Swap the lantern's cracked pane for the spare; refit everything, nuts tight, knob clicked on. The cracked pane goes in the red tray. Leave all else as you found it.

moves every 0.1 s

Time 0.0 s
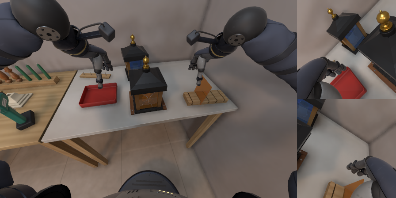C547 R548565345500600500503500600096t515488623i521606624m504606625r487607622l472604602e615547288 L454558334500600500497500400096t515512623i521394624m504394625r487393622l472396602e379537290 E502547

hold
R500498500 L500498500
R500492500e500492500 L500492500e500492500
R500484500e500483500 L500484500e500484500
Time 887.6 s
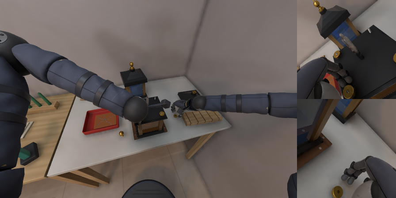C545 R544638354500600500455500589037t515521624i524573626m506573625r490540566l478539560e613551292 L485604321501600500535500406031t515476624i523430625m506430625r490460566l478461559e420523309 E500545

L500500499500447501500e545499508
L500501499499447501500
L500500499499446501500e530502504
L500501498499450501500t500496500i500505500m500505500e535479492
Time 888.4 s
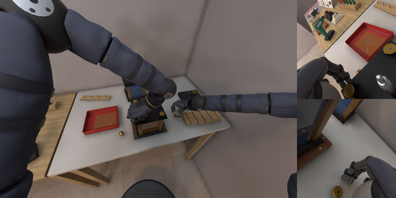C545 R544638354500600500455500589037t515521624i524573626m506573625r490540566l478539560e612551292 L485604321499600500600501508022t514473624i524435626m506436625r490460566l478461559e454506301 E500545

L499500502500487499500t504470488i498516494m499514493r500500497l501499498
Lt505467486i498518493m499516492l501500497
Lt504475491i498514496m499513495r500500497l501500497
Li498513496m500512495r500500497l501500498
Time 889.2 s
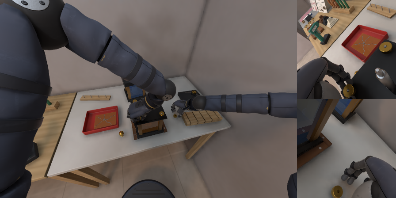C545 R544638354500600500455500589037t515521624i524573626m506573625r490540566l478539560e612551292 L484604321499600500599501485018t515471624i524437625m506438625r490460560l479461554e450507302 E500545

L499500501500553500500r500499497l500499498e459518515
L500500501500553500500t500490498i499505499m500503499e454520513
L500500500500552500500t501483495i499507498m500505498l500499499e453518508
L500500501500552500500t501479494i498510497m500508497r499499499l500499499
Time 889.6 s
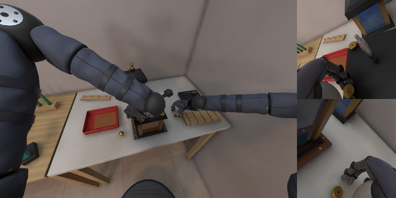C545 R544638354500600500455500589037t515521624i524573626m506573625r490540566l478539560e613551292 L485604321499600499560500420018t516471624i524437625m506438625r490459557l479460552e432515307 E500545

L500500501500553500500t501481494i498509497
L500500500500553499500t500482494r500499499l500499499e450500486
L500500500500553499500t500484496i499508498m500506498r500498499
L500500500500553500500t500486496i499507498m500505498e448506480
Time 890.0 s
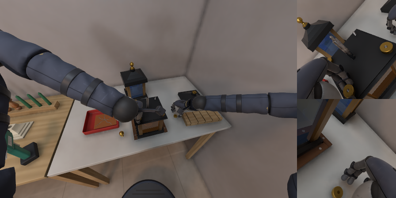C545 R544638354500600500455500589037t515521624i524573626m506573625r490540566l478539560e613551292 L485604321499600500496500400018t515470624i523437625m506438625r490458556l478459551e411516302 E500545

L500500500500551500500t500487496
L500500500500546499500t499489497i499506498m500504498e468500480
L500500500499541499500t499491498i500505499m500504499
L500500499499535500500t499492498
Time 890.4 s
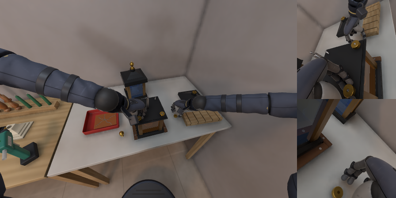C545 R544638354500600500455500589037t515521624i524573626m506573625r490540566l478539560e613551292 L485604321499600500426499432018t515470624i524437625m506437625r490457556l478458551e398515294 E500545

L500500500499528500500
L500500500500523500500e504491497
L500500501500520499500t500495499i499504499m501503499l500500501e491514503
L500500501500520499500t500497499i499502499m501502499r500501502l501500502e478535507
